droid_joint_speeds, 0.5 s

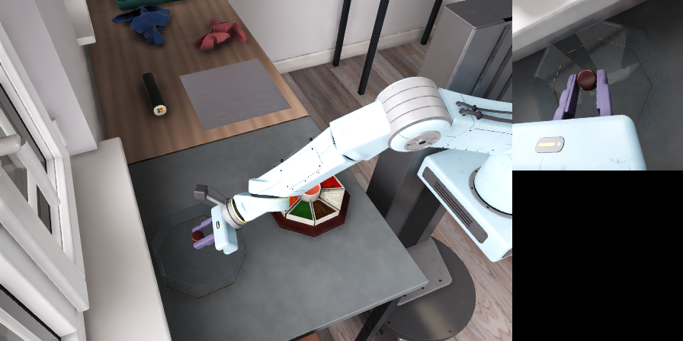R joints 93 61 -16 86 -12 -26 -145, -107 -724 85, -18 -80 -57, -98 21 1, 26. Torso joints 517. Base. Camera 384 -785 865, -60 24 -76, 37 93 1

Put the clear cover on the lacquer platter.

[0.07, -0.39, 0.01, 0.51, -0.06, -0.19, -0.03, 0.76, -0.002, 0.000, 0.000, 0.000]
